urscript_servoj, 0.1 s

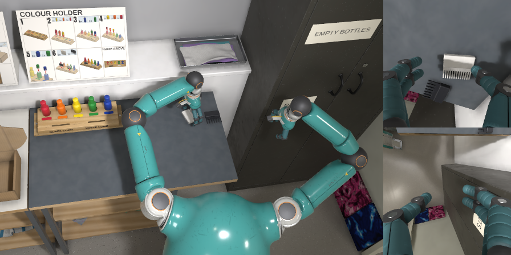R joints 140 85 -58 113 114 -107 53, 450 -221 222, 25 7 -97, 94 22 26, 53, tips 0 -36 145, 12 34 147, -12 34 147. L joints 135 56 -84 80 -72 92 86, 594 112 61, -1 -4 -100, 84 54 -3, 83, tips 0 50 146, 12 -50 147, -12 -49 147. Torso joints 272. Base. Camera -459 241 1526, 56 -8 -83, 3 -99 11
servoj([2.4509, 1.4856, -1.0115, 1.9753, 1.9825, -1.8741, 0.9309]) # right
rq_move(148) # right
set_thumb([0.000, -0.036, 0.145]) # right
set_index([0.012, 0.034, 0.147]) # right
set_middle([-0.012, 0.034, 0.147]) # right
servoj([2.3598, 0.9721, -1.4695, 1.3903, -1.2599, 1.6008, 1.5044]) # left
rq_move(87) # left
set_thumb([0.000, 0.050, 0.146]) # left
set_index([0.012, -0.050, 0.147]) # left
set_middle([-0.012, -0.049, 0.147]) # left
set_torso([0.272])
set_base([0.000, 0.000, 0.0000])

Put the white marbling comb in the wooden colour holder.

servoj([2.4505, 1.4887, -1.0107, 1.9768, 1.9839, -1.8745, 0.9300]) # right
rq_move(147) # right
set_thumb([0.000, -0.035, 0.145]) # right
servoj([2.3609, 0.9715, -1.4693, 1.3915, -1.2593, 1.6015, 1.5065]) # left
set_base([0.001, 0.001, 0.0002])
